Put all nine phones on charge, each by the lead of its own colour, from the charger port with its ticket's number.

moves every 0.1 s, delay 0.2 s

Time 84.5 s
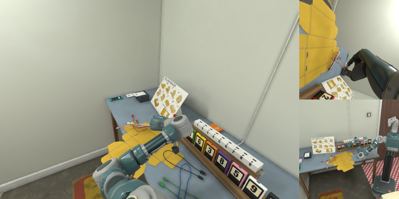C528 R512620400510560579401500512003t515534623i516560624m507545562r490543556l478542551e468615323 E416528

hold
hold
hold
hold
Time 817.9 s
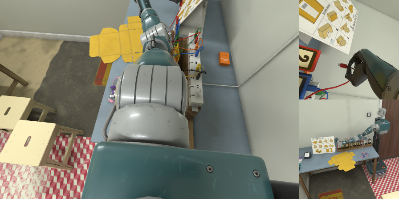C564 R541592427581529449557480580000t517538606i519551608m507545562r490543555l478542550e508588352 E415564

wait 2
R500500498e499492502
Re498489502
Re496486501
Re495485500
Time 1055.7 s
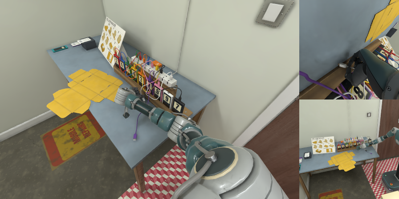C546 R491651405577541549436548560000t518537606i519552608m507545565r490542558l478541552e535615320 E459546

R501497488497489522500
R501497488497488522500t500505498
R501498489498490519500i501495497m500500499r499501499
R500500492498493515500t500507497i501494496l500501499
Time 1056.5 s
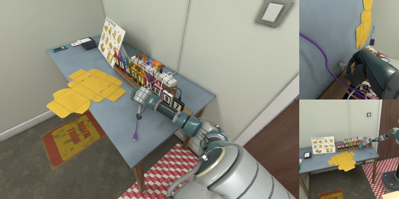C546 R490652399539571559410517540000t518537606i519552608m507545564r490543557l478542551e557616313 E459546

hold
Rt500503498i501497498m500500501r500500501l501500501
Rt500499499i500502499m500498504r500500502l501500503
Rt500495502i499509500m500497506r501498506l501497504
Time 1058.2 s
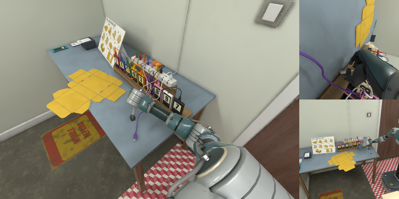C546 R487649399555561557419523554004t517533606i518562607m506543574r490540566l478539559e547619313 E459546

R491494497506511492500t500497501i500502501m500500502r500500502l500500502
R494495498505508494500m500500502r500500502l500500502
R497497499503504496500i499504502m500500502r500500502
R499499499l500500501
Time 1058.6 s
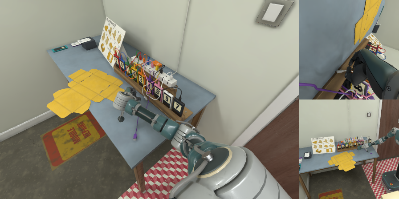C546 R484647398570550551432525569002t518535605i518560607m506543573r490540565l479539559e536620314 E459546

Rm500500501
hold
hold
R503501500496498497500
R506502502493495492500
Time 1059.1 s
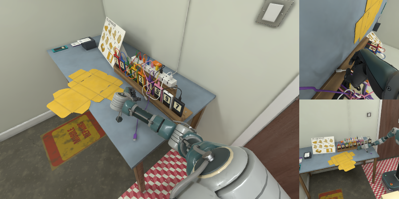C546 R483647398571548551433526570004t518533606i518561608m506543574r490540566l478539560e535620314 E459546

R510503504489492488500
R512505504486491486500
R514505506486491485500
R514506508487491486500
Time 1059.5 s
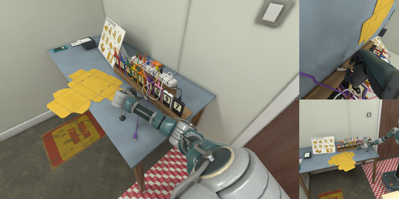C546 R487648400573545551432542560004t518533606i518561608m506543574r490540566l478539560e535618316 E459546

R514506511491494490500
R514505514495497495500
R511504512
R507502509
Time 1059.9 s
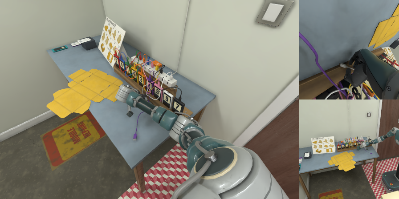C546 R492651404576540552436562545004t518533606i518561608m506543574r490540566l478539560e536614320 E459546

R504501504
hold
hold
hold
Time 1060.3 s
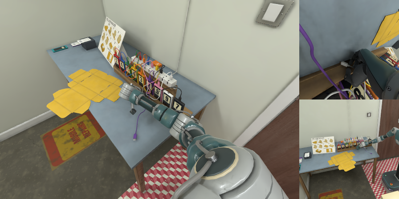C546 R495652408575540552436563544004t518533606i518561608m506543574r490540566l478539560e536613321 E459546

hold
R499499500
R499499502t500502500i500497500
Rt500504500i501495500
hold
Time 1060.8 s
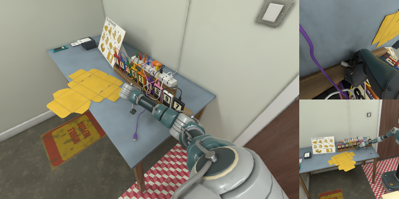C546 R495652408575540552436563544004t518533606i518561608m506543574r490540566l478539560e536613321 E459546

Rt500503500i501495500
Ri500495500
Ri500495500
Rt500499500i500499499
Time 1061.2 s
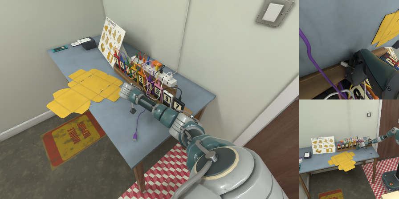C546 R495652409575540552436563544000t518537606i519555608m506543574r490540566l478539560e535613322 E459546

Rt500503498i501496497m500500498r500501499l501500499
Rt500506497i501494496m500500497r500500497l501500497
Ri501493497m500500497
Rt500506497m500500497r500500497l501500497
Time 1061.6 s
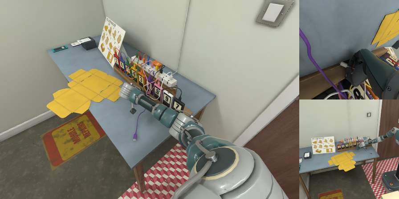C546 R495652409575540552436563544000t518537606i519553607m506543573r490540565l479539558e535613322 E459546

Rt501506497m500500497r500500497l501501497
Rm500500497r500500497
Rt501507497i502493496m500500497r500500497l500500498
Rm500500497r500501497l500500498
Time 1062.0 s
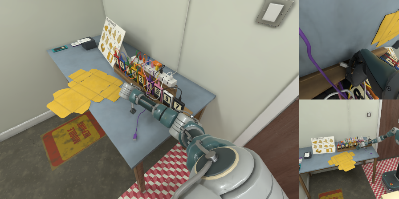C546 R495652409575540552436563544000t518537606i519552608m507543569r490540561l479540555e535613322 E459546

Ri501493496m500500497l500500498
R498497497t501507497m500500497r500501498l500501498
R496496496
R494495494t500505498i498495497m500501498r499501499l500501499
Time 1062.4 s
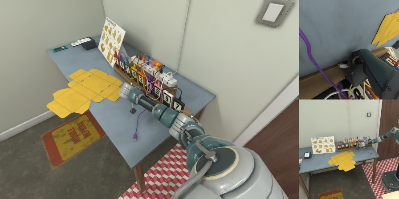C546 R495652408575540552436563544000t518537606i522552608m507543565r490541558l479540552e535613322 E459546

R494495493t500504499i498496498
R493494492m500501500r499502500l500501500
R492493491r500501500
R494495494
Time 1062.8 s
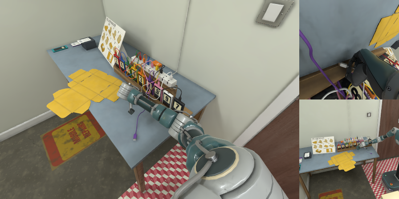C546 R493650406575540552436563544000t517537606i519552608m507544563r490542557l478541551e535613322 E459546

Rt501505498i501495497
R500499499
hold
Rm500500499r500501499
Ri501494497
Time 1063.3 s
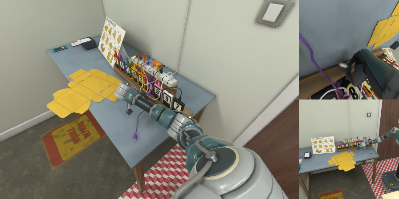C546 R491649405575540552436563544000t517537606i519552608m507545563r490543557l478542551e534613321 E459546

Rt501506497
R500498499i501494496
Rl500500499
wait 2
R498494495504503503500t501507497i501493496
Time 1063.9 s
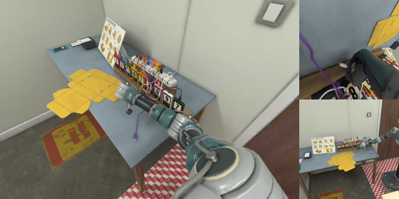C546 R491649405575540552436563544000t517537606i519552608m507545563r490543556l478542551e534613321 E459546

R496488490508506506500
R495481485513511509500
R497477482516515511500
R501472478519520511500t502508496
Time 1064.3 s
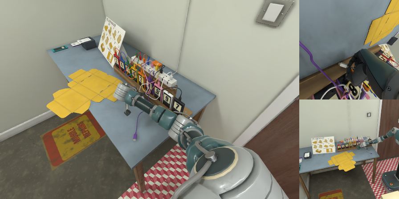C546 R490644402576541550436553555000t517538606i519552608m507545563r490543556l478542551e535615319 E459546

R507470474519524510500i502492495
R514469472518527509500t502509495i502491494e496505494
R520470472517528507500
R523473475514527504500
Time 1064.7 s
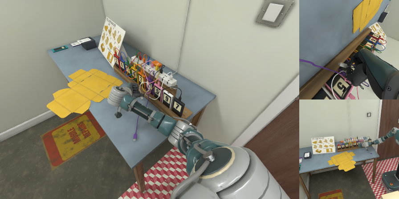C546 R493633392583543535452525584000t517538606i520552608m507545563r490543556l478542551e535619316 E459546

R524476479512525503500e488508492
R523480483509522502500e486510489
R521484485507519500500e486509489
R517487489505515499500e488506492
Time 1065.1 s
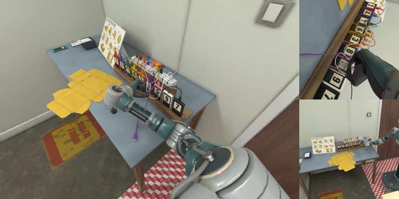C546 R501624383589544515480507598000t517538606i519552608m507545563r490543556l478542551e533620314 E459546

R513490492504511500500e489505492
R507494495502506500500e493503495
hold
hold
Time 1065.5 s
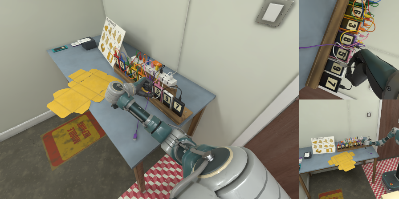C546 R508619379590545500500500600000t517538606i519552608m507545563r490543556l478542551e527624309 E459546

R500499499
R501498499501501499500
R504493498501505499500e493500500
R509488497501511500500e484499500
R515482496501517501500e474498498
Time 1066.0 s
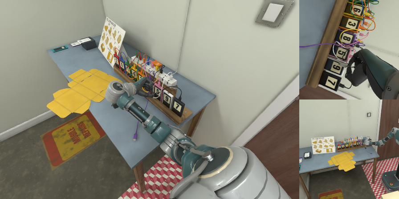C546 R509619379590544499501500600000t517538606i519552608m507545563r490543556l478542551e527624309 E459546

R521479496501521502500e468496498
R526480498502522502500e469493501
R528484501503522502500e475491505
R528490503504520501500e484490507
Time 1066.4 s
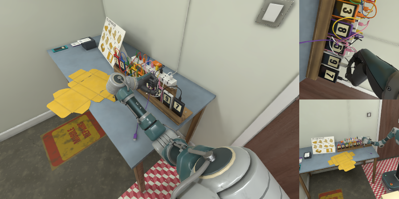C546 R516611377586546477527499596000t517538606i519552608m507545563r490543556l478542551e515622309 E459546

R525495505505516500500e494491509
R521498505504511499500e499493508
R516499504503508499500e499495506
R508499501502504499500
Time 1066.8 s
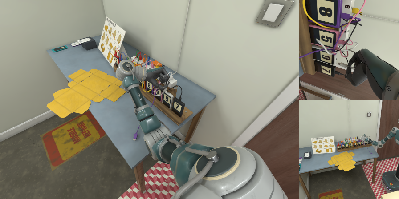C546 R526608378576549458551494586000t517538606i519552608m507545563r490543556l478542551e511619311 E459546

hold
hold
hold
hold
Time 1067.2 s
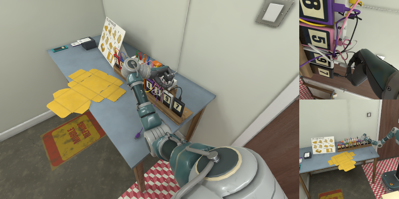C546 R529608379575549455555492583000t517538606i519552608m507545563r490543556l478542551e511618312 E459546

hold
hold
hold
R501506500499501499500
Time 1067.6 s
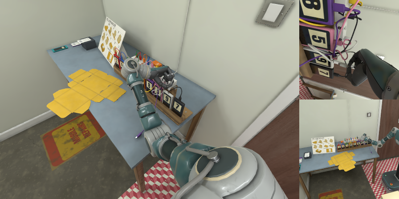C546 R529608379575549455555492583000t517538606i519552608m507545563r490543556l478542551e511618312 E459546

R501512501498501497500
R501510500
R500504499
hold
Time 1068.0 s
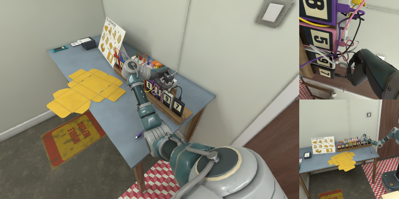C546 R529611380575547454556492583000t517538606i519552608m507545563r490543556l478542551e511619312 E459546

hold
hold
hold
hold
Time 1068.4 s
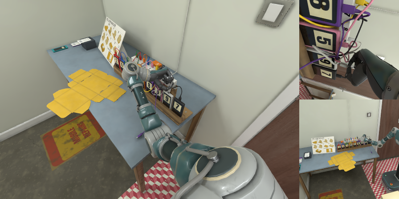C546 R529612380576546454556492583000t517538606i519552608m507545563r490543556l478542551e511619312 E459546

hold
hold
hold
hold
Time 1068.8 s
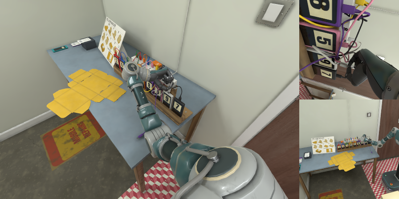C546 R529612380576546454556492583000t517538606i519552608m507545563r490543556l478542551e511619312 E459546

hold
hold
hold
hold
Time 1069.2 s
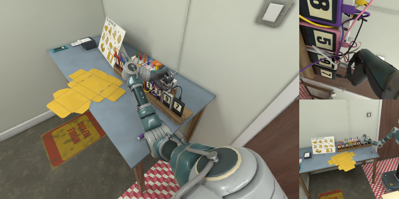C546 R529612380576546454556492583000t517538606i519552608m507545563r490543556l478542551e511619312 E459546

hold
R500499498499500499500
R498499499496500494500
R496500501494501489500e495496503
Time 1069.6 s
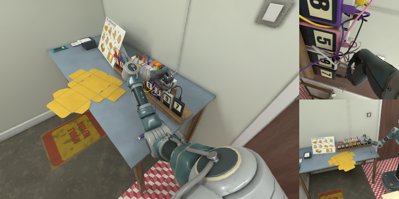C546 R529612380576546454555492583000t517538606i519552608m507545563r490543556l478542551e511619312 E459546

R497501501495501491500e491497501
R498502499
R500502498
R501503498
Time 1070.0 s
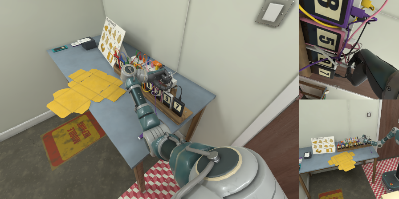C546 R529612380580534450555492583000t517538606i519552608m507545563r490543556l478542551e509618312 E459546

hold
hold
hold
R500501498500500503500t502512494i502489493
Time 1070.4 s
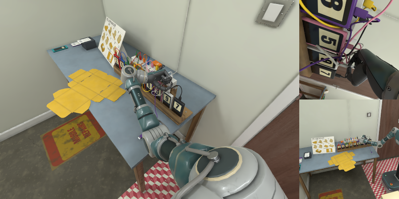C546 R529613380580534450555492583000t517538606i519552608m507545563r490543556l478542551e509618312 E459546

R500502498500500505500i502488492
R500502498500500506500t502512493
R500502499500500505500
R499502499500500506500
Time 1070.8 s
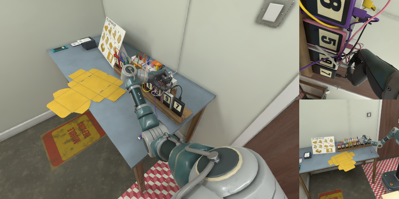C546 R529613380578538450556494583000t517538606i520552608m507545563r490543556l478542551e508618312 E459546

R499502498500499506500
R500502497500499506500
R500502497500500505500
R500502498500500503500
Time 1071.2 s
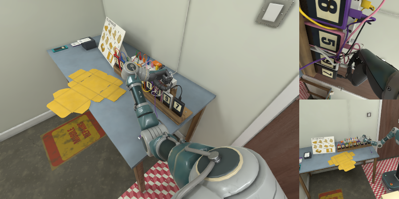C546 R528613381575544451555498583000t516538605i520552608m507545563r490543556l478542551e507618312 E459546

hold
hold
hold
R500503497500499501500t503515491i503485490
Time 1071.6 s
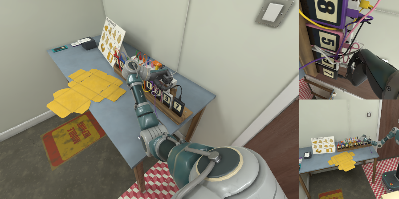C546 R528613381573547451555500583000t516538605i520552608m507545563r490543556l478542551e507618312 E459546

R499503497500497502500t503516491
R499504496500496502500i503484489
R499504496500496502500
R500504497500496502500
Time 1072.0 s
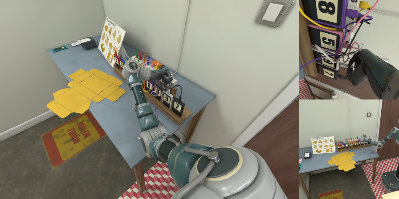C546 R528614380574549454553500585000t516539605i519552607m507545563r490543556l478542551e507619311 E459546

R500504498500496502500
R500505497500497502500
R499505497500497502500
hold
